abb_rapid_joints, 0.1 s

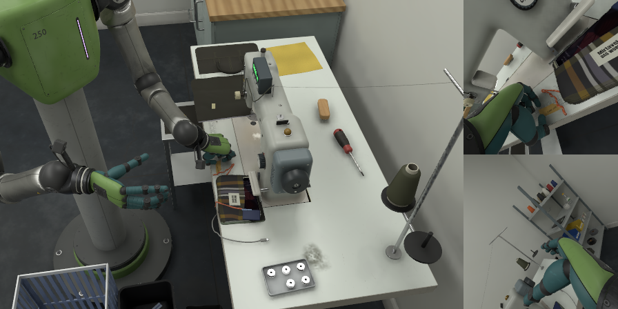R joints 8 17 -6 121 43 -39 70, 558 -114 342, 39 92 -4, 92 -39 3, 96, tips 15 -12 123, 21 106 124, 4 106 125, -13 107 122, -28 104 102. L joints 8 8 -23 98 -30 -103 67, 453 236 -3, -17 12 -98, -56 -83 -1, 8, tips 18 -31 105, 18 -64 108, 6 -43 74, -10 -40 66, -21 -39 60. Camera 1101 -517 1127, -42 53 -74, 78 63 1
T_ROB_R: MoveAbsJ [8.3,17.1,-5.7,121.4,43.3,-38.8,70.2], vmax, fine, tool0;
T_ROB_R: g_MoveTo 96.0;
T_ROB_R: Set_thumb [14.9,-12.0,123.1];
T_ROB_R: Set_index [21.1,105.6,124.2];
T_ROB_R: Set_middle [3.9,106.3,125.3];
T_ROB_R: Set_ring [-12.6,106.7,121.6];
T_ROB_R: Set_little [-28.2,104.3,102.2];
T_ROB_L: MoveAbsJ [7.8,7.6,-22.7,98.4,-29.8,-102.9,66.8], vmax, fine, tool0;
T_ROB_L: g_MoveTo 8.0;
T_ROB_L: Set_thumb [17.6,-30.7,105.5];
T_ROB_L: Set_index [17.6,-63.8,107.8];
T_ROB_L: Set_middle [6.3,-43.5,74.3];
T_ROB_L: Set_ring [-9.6,-40.0,66.4];
T_ROB_L: Set_little [-21.3,-39.2,59.8];

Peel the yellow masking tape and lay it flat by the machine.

T_ROB_L: MoveAbsJ [7.8,7.7,-22.6,99.0,-29.7,-103.3,66.4], vmax, fine, tool0;
T_ROB_L: g_MoveTo 8.9;
T_ROB_L: Set_thumb [17.6,-30.6,105.4];
T_ROB_L: Set_index [17.6,-64.8,108.7];
T_ROB_L: Set_middle [6.3,-43.5,74.8];
T_ROB_L: Set_ring [-9.6,-40.1,66.5];
T_ROB_L: Set_little [-21.1,-39.3,59.8];
